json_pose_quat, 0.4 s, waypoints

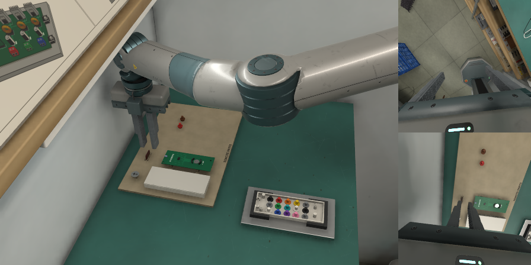R 416 -833 66, -2 1 -100, -43 90 1, 20. L 413 155 324, 0 0 -100, 0 -100 0, 128. Base. Camera 921 -188 785, -55 -52 -65, -65 76 -5
{"right": {"position": [0.416, -0.833, 0.066], "rotation": [0.008, 0.222, -0.975, -0.004], "gripper": 0.020}, "left": {"position": [0.413, 0.155, 0.324], "rotation": [0.001, 1.000, 0.000, -0.001], "gripper": 0.128}, "base": [0.000, 0.000, 0.000]}

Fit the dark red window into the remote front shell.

{"right": {"position": [0.420, -0.847, 0.047], "rotation": [0.006, 0.208, -0.978, 0.001]}}
